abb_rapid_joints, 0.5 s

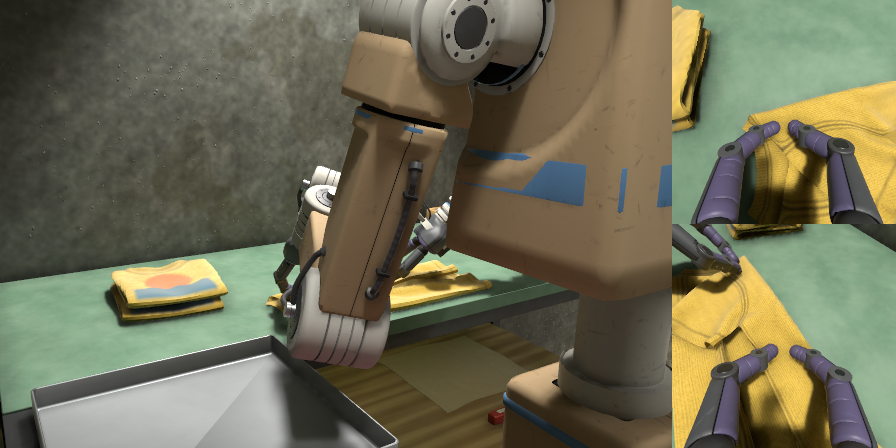R joints 38 14 -47 78 -46 -27 129, 476 4 817, 36 65 -67, 88 -48 0, 12, tips 0 -15 146, 0 14 147. L joints 10 11 -23 109 -12 -76 120, 469 178 829, 61 -9 -79, -15 -99 0, 8, tips 0 12 146, 0 -12 146. Torso joints 506. Base. Camera -389 614 1175, 84 -49 -24, -51 -86 1
T_ROB_R: MoveAbsJ [38.3,14.0,-46.9,78.2,-45.8,-26.9,129.3], vmax, fine, tool0;
T_ROB_R: g_MoveTo 12.4;
T_ROB_R: Set_thumb [0.0,-14.8,146.1];
T_ROB_R: Set_index [0.0,14.1,146.6];
T_ROB_L: MoveAbsJ [10.4,10.8,-22.8,109.2,-12.1,-76.4,119.8], vmax, fine, tool0;
T_ROB_L: g_MoveTo 7.8;
T_ROB_L: Set_thumb [0.0,12.5,145.9];
T_ROB_L: Set_index [0.0,-11.9,146.4];
Set_torso [506.0];
Set_base [0.0,0.0,0.0];

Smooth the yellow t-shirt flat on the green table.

T_ROB_R: MoveAbsJ [38.2,14.0,-47.0,78.0,-45.7,-26.9,129.1], vmax, fine, tool0;
T_ROB_R: g_MoveTo 5.9;
T_ROB_R: Set_thumb [0.0,-12.0,144.7];
T_ROB_R: Set_index [0.0,7.7,144.6];
T_ROB_L: MoveAbsJ [10.4,10.7,-22.6,109.2,-12.7,-76.5,120.1], vmax, fine, tool0;
T_ROB_L: g_MoveTo 8.3;
T_ROB_L: Set_thumb [0.0,12.9,145.8];
T_ROB_L: Set_index [0.0,-12.4,146.7];
